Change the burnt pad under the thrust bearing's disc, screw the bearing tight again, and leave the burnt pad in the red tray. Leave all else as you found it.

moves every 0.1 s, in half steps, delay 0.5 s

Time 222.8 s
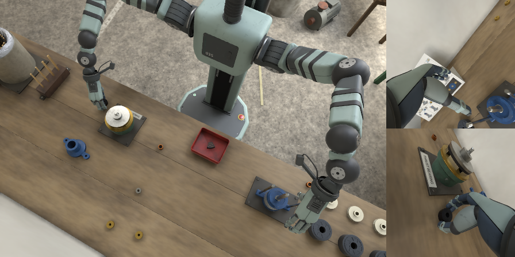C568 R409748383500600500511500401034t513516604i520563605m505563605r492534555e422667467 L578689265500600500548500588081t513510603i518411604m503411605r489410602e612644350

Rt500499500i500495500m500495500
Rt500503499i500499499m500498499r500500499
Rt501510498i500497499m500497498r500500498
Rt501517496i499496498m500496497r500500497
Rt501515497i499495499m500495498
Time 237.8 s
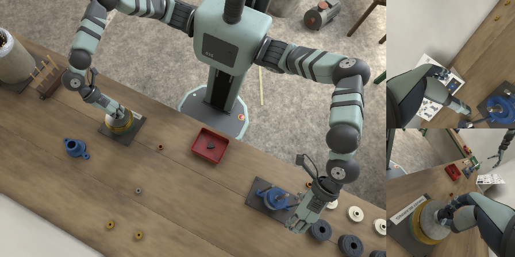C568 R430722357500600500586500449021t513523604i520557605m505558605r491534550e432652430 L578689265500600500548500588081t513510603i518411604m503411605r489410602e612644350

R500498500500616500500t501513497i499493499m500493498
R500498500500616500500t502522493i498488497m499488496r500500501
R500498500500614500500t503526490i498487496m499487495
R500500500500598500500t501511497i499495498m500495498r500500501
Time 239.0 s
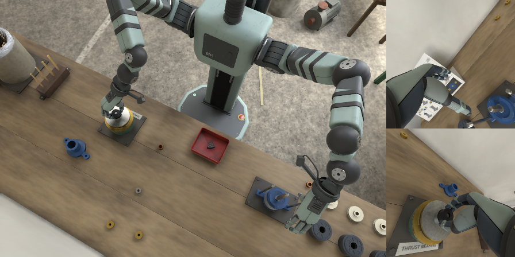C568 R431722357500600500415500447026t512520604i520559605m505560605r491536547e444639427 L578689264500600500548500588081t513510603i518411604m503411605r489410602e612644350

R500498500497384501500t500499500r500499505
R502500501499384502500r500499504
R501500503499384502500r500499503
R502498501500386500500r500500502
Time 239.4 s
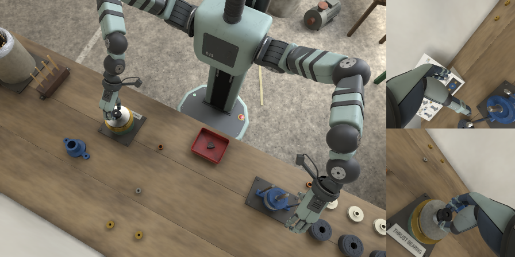C568 R430722357500600501465501406033t513517604i520563605m505563605r491535548e432646442 L578688265500600500548500588081t513510603i518411604m503411605r489410602e612644350

R503500504500386500500
R504500504500384500500
R503500504500384500500
R503500504500386500500
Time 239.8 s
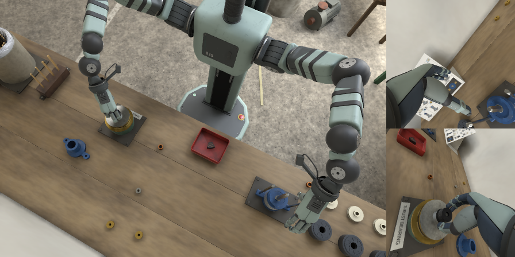C568 R430722357500600501556501417037t513514604i520564605m506564605r492534554e428653443 L578689265500600500548500588081t513510603i518411604m503411605r489410602e612644350

R503500504500384500500t500501500m500499500
R503500504500386500500t500505500i500496500m500496500
R502500505500388500500m500495500e559524422
R500500504500406500500t500504500i500496500m500495500
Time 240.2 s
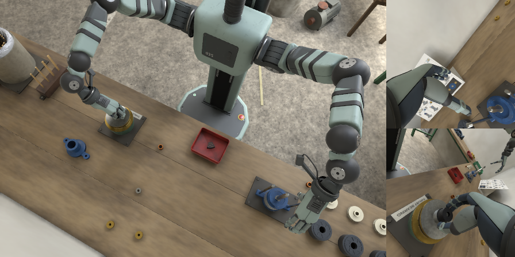C568 R430722357500600500597500475037t513514604i520564605m506564605r492534555e433652427 L578689265500600500548500588081t513510603i518411604m503411605r489410602e612644350

R500498504500428500500t500504500i500496500m500495500
R500500504500458500500t500504500i500496500m500497500e514514480
Rt501514497i499494499m500494498
Rt502528489i498488496m499487494r500500497
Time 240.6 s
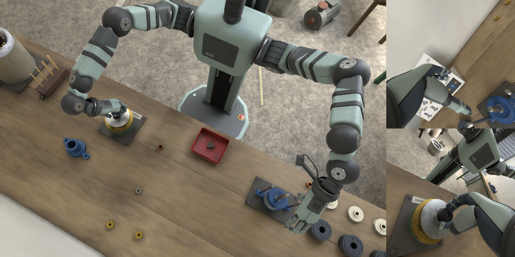C568 R430722357500600500577500563031t513518604i520561605m505561605r492534555e447656403 L578689265500600500548500588081t513510603i518411604m503411605r489410602e613644350

Rt504537481i498482493m499482491
Rt505538480i498482493m499481491
R499498506500514500500t506540478i497478492m499478490r500500498
R499498506500532500500t506539479i497479492m500479490r500500498
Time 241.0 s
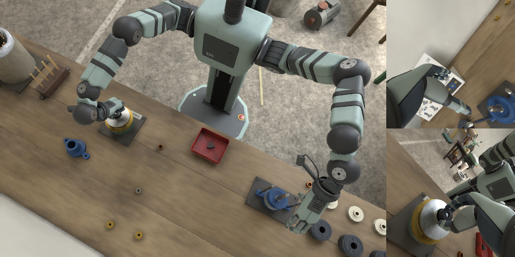C568 R431722357500600500551500586025t513520605i520558605m505557605r492534555e452657398 L578689265500600500548500588081t513510603i518411604m503411605r489410602e612644350

R499498506500564500500t505533484i498483494m499482492r500500498
R499498506500594500500t505527489i499487496m497486494r500500498
R500498504500612500500t504519494i500491498m500491497r500500498
R500498504500616500500t503511497i500495499m499494498r500501498
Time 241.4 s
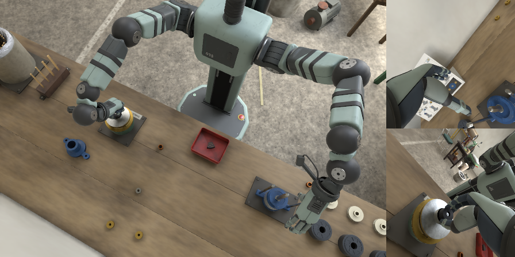C568 R431722356500600500551500586021t512523604i520557605m504556604r492534552e452658398 L578689264500600500548500588081t513510603i518411604m503411605r489410602e612644350

R500498504500616500500t503509498i500496500m500496499r500501498
R500496504500616500500t502507499i499497500r500501498
R500496504498618499500t503507499m500497499r500501499
R500496504498618499500e456502610
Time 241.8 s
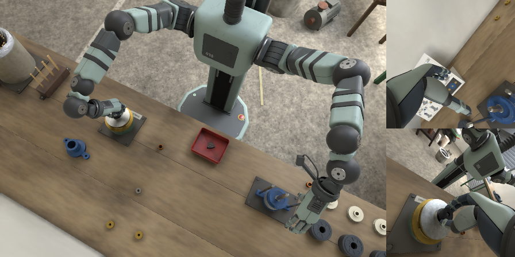C568 R430722357500600500592500540022t512522604i520557605m505556605r492534549e443655408 L578689265500600500548500588081t513510603i518411604m503411605r489410602e612644350

R501496503498616499500
R501496503500616500500t503509498i500496499m500496499
R501496503500616500500t502510497m500495498
R502496501500616500500t502511497i499494498m500494498
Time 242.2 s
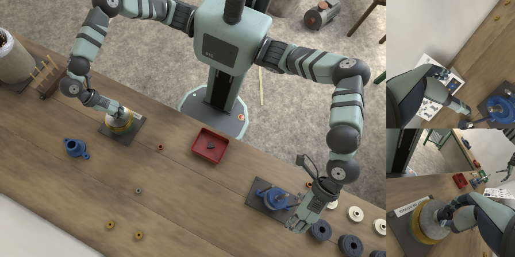C568 R430722357499600500591501458024t512521605i520558605m505556605r491535547e432651429 L578689265500600500548500588081t513510603i518411604m503411605r489410602e612644350

R502498501498616499500t502512497m500493498e515476496
R502498501498616499500t503517496i499491498m500491497
R502498501500616500500t504523493i499489497m500489496
R502498501500614500500t503520494i499490497m500491496
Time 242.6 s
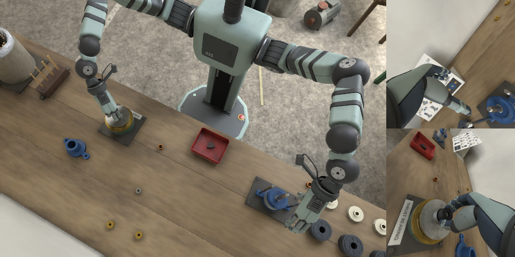C568 R430722357500600501540501409024t512521604i520558606m505557606r491536547e428652444 L577689265500600500548500588081t513510603i518411604m503411605r489410602e612644350

R503498499499598502500t501508498i499496499m500497499e565466401
R503498499499572502500t500499500i499501500m500501500
R502498501500530500500m500501500
R501498503500488500500t501500500i500502500m500501500
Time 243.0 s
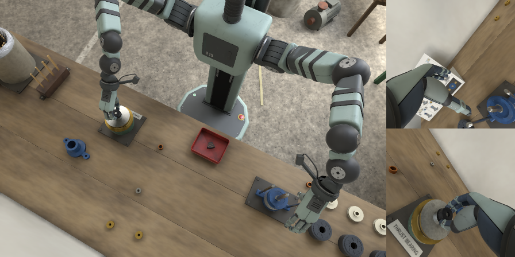C568 R430722357501600500459501409022t513522604i520557605m505556605r491536547e431647445 L578688265500600500548500588081t513510603i518411604m503411605r489410602e612644350

R499498502500442500500t501500500i500502500m500501500
R498498504500406500500t501498500i500503500m500502500
R498498504500388500500t501495500i500505500m500507500r500499502
R498498504500386500500t501495499r500499504
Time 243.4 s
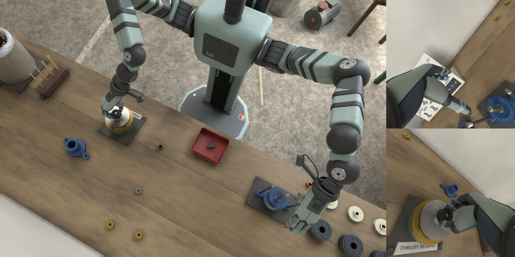C568 R430722357500600500414500449025t511520605i520558605m505557605r491536547e443639427 L578689265500600500548500588081t513510603i518411604m503411605r489410602e612644350

R499498502499386502500t501497500m501504500r500499504
R501498503499384502500t500499500r500499505
R501498503499384502500r500499504
R502498501499384502500
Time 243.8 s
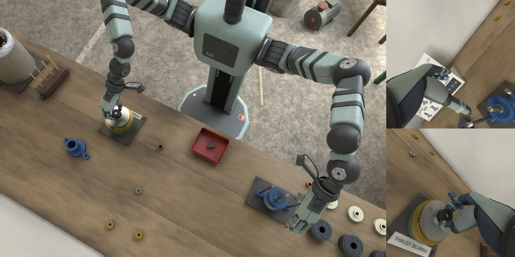C568 R431722357500600501447501415029t512518605i520561605m505559606r491536547e437642437 L578689265500600500548500588081t513510603i518411604m503411605r489410602e612644350

R502500501500384500500r500500502
R503500504500384500500
R503500504500386500500
R503500504500386500500
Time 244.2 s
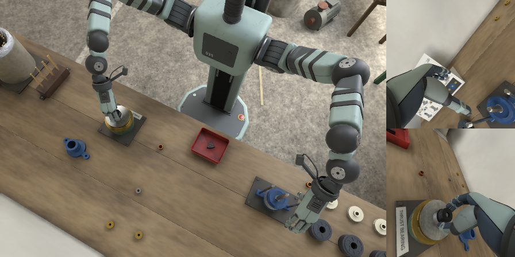C568 R430722357500600501537501407037t513514604i520564605m505565606r492534553e428651446 L578689265500600500548500588081t513510603i518411604m503411605r489410602e612644350

R503500504500386500500
R503500504500384500500t500501500i500499500m500498500
R502502505502384501500t500505500i500496500m500495500
R502502505502386501500i500495500m500494500e560526420
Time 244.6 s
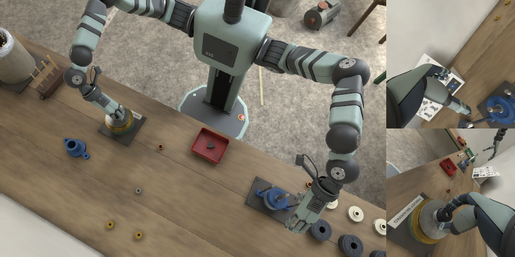C568 R430722357499600500590501456037t513514604i520564605m506565606r492534555e431651433 L578689265500600500548500588081t513510603i518411604m503411605r489410602e612644350

R500500504500406500500t500505500i500496500m500494500
R501498503500430500500t500504500i500496500
R500500504500472500500i500499500m500497499
R500500504500514500500t502524492i499488497m499488495r500500499
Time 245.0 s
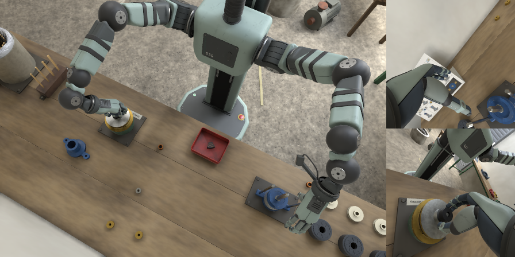C568 R430722357500600499593501537036t513515604i520563605m506563606r492534555e441654411 L578689265500600500548500588081t513510603i518411604m503411605r489410602e612644350

R498500504500560500500t505543477i497478492m499478489r500500497
R498498504500594500500t507547469i497475489m499475486
R500498504498612499500t506542475i497478491m498477488
R500496504498616499500t505537480i498481493m497480491r500500498
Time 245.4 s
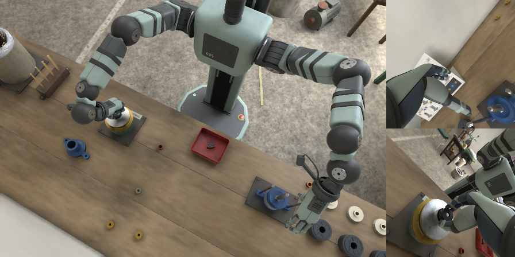C568 R431722357500600500554500584026t513520605i520559605m505558606r492534555e451657399 L578689265500600500548500588081t513510603i518411604m503411605r489410602e612644350

R503496504500616500500t503530486i500485495m501484493r500500498
R502496501500614500500t501522491i500489497m502488495r500500498
R502494501500614500500t500515495i499493498m501492497r500500498e449498606
R501494503498614499500t500510497i499496499m500494498r500500498
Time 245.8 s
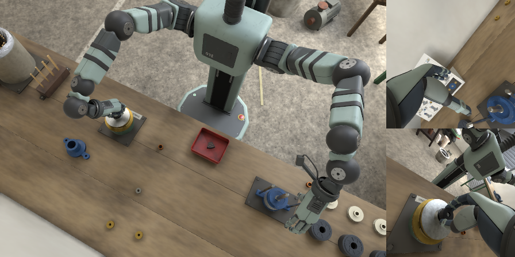C568 R430722357499600500592500539021t513523604i518557605m504557605r492534553e443655408 L578689265500600500548500588081t513510603i518411604m503411605r489410602e612644350

R501494503498616499500t500507499i499498500m500496499r500501498
R500494500500614500500t500507498r500501498
R500494500500614500500t501513496i499494498m500492497
R500496500499616502500t502518495i499491498m500489496r500501499
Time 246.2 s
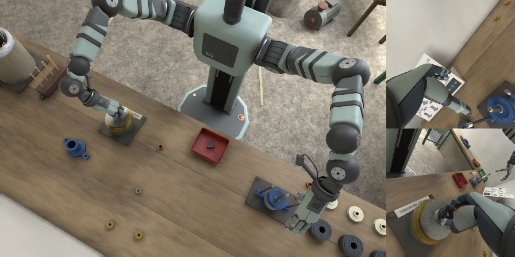C568 R430723357500600501591501458023t513522604i520557605m505557605r492534550e432652429 L578689265500600500548500588081t513510603i518411604m503411605r489410602e612644350

R500496500499616502500t503524491i498488496m499486494
R500496500500616500500t504532486i498484495m499482492
R500498500498616499500t504530487i498485495
R498498499498616499500t503528489m499483493
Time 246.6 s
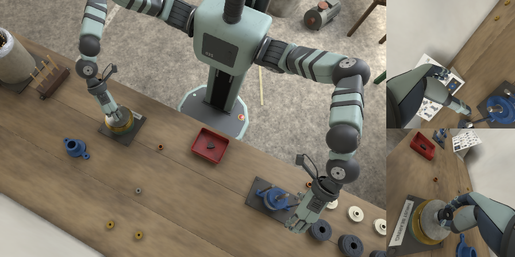C568 R431723357500600501531501405024t512522604i520558605m505558606r492535548e427653447 L578689265500600500548500588081t513510603i518411604m503411605r489410602e612644350

R499498502498598499500t501512497i499494499m499493498e562466403
R499498502498574499500t500500499i499501500m500501500
R498500504500544500500t500500499i500502500
R498500504500518500500t501500500m501501500
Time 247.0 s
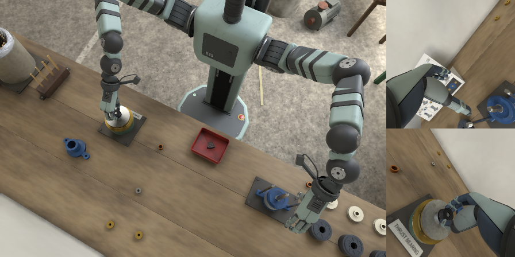C568 R431723357500600501459501409022t513523604i520557605m505558605r492536547e431648445 L578689265500600500548500588081t513510603i518411604m503411605r489410602e612644350

Rt501500500i500502500m500501500
Rt501499500i500503500m500503500
Rt500496500i499506500m500505500r500499502
Rt500495500i500504500r500499504
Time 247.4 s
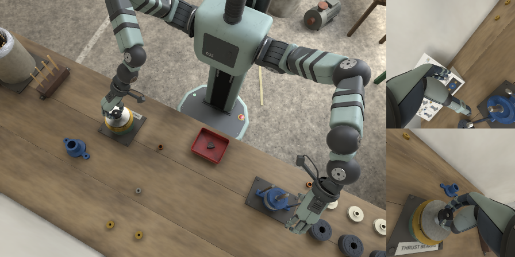C568 R431722357500600500413500450025t512521604i520557605m505559606r492536547e442640427 L578689264500600500548500588081t513510603i518411604m503411605r489410602e612644350

Rr500498505
Rr500499505
R500500504r500500504
Rr500500503
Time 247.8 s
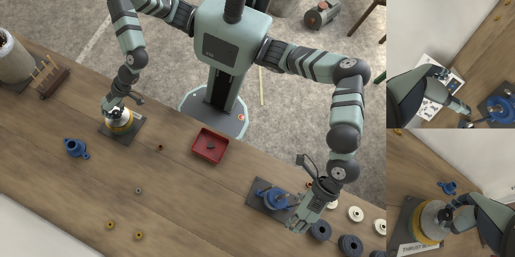C568 R430722357500600500411500454031t513518604i520562605m505562606r492535548e444639424 L578689265500600500548500588081t513510603i518411604m503411605r489410602e612644350

hold
R499500502
R499500502500494500500
R499498502500478500500
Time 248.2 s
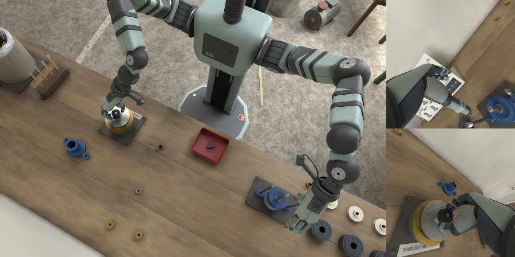C568 R431722357500600500411500454037t513515604i520564605m505564606r492534553e444639424 L578689265500600500548500588081t513510603i518411604m503411605r489410602e612644350

R498496504500454500500
R498498504500422500500
R498498504500398500500
R498496504497386501500
R498496504497384501500e450560564
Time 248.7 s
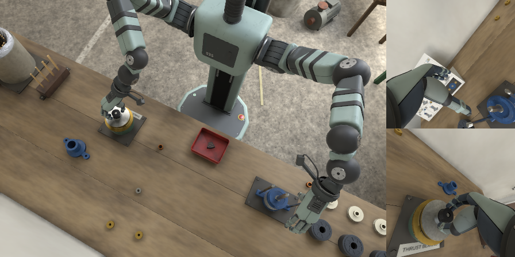C568 R431723357500600500412500452037t513514604i520564605m505564606r492534555e444640425 L578689265500600500548500588081t513510603i518411604m503411605r489410602e612644350

R499498502499384502500
R500498500499384502500
R502498501499384502500
R503500504500384500500
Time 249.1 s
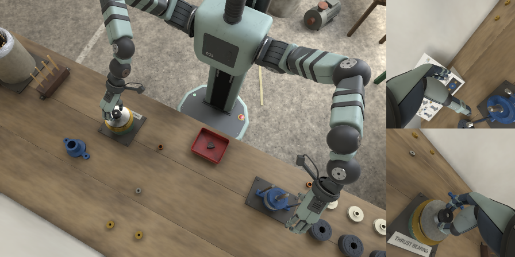C568 R431723357500600501456501410037t513514604i520564605m505564606r492534555e431647444 L578689265500600500548500588081t513510603i518411604m503411605r489410602e612644350

R503500504500384500500
R503500504500384500500
R503500504500384500500
R503502504500384500500
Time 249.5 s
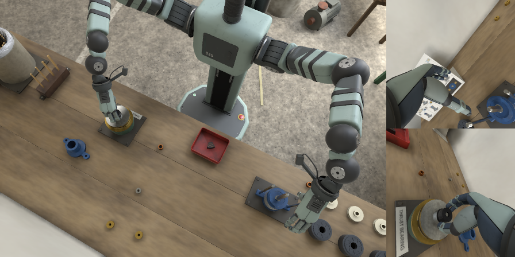C568 R430722357500600500526500404037t513514604i520564605m505564606r492534555e427653447 L577689265500600500548500588081t513510603i518411604m503411605r489410602e612644350

R503500504500386500500
R503500504500386500500t500502500i500498500m500496499
R502500505500386500500t500504500i500495500m500494499
R502500505500394500500
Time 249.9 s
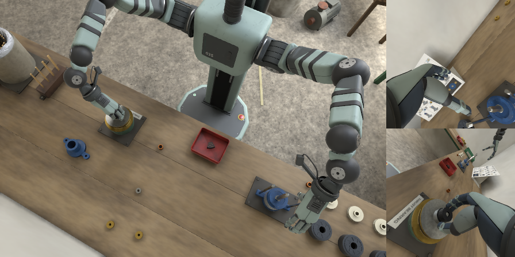C568 R430722357500600500589500455037t513514604i520564605m505564606r492534555e431652430 L578689265500600500548500588081t513510603i518411604m503411605r489410602e612644350

R500500504500416500500t500504500i500496500m500495500
R500500504500450500500i500496500
R500500504500494500500t500503500m500501500
R498500504500538500500t500503500i499499500m500498500
